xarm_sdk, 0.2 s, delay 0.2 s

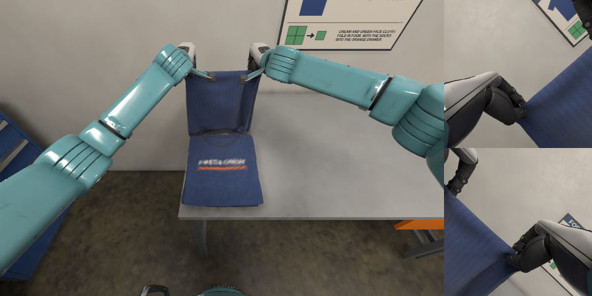R 728 -98 1151, 54 8 -84, 83 11 55, 1, tips 20 29 124, 21 47 125, 4 44 124. L 729 100 1152, 54 1 -84, -84 -3 -54, 2, tips 11 -30 124, 21 -46 124, 3 -49 127. Base. Head 0 49. Camera 118 0 1455, 66 0 -75, 0 -100 0
right.set_servo_cartesian([728.2, -98.0, 1151.0, 147.0, -0.1, 97.9])
right.set_gripper_position(11)
right.move_thumb(19.6, 29.5, 124.1)
right.move_index(21.1, 47.3, 124.6)
right.move_middle(4.2, 44.2, 124.1)
left.set_servo_cartesian([728.8, 100.3, 1151.8, -147.0, -0.3, -88.2])
left.set_gripper_position(21)
left.move_thumb(11.3, -30.0, 123.9)
left.move_index(21.1, -46.1, 124.2)
left.move_middle(3.5, -48.5, 126.5)
base.move(0.0, 0.0, 0.0)
head.move(0.1, 48.7)

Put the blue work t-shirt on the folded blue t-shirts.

right.set_servo_cartesian([697.2, -98.3, 1134.6, 145.0, 0.1, 97.9])
right.set_gripper_position(0)
right.move_thumb(19.8, 69.2, 105.1)
right.move_index(17.3, 21.8, 109.5)
right.move_middle(5.5, 34.0, 117.6)
left.set_servo_cartesian([697.4, 99.9, 1136.2, -145.1, -0.1, -88.3])
left.set_gripper_position(0)
left.move_thumb(20.1, -70.8, 105.0)
left.move_index(17.3, -22.3, 110.1)
left.move_middle(5.8, -33.0, 116.9)
base.move(0.2, -0.2, 0.0)
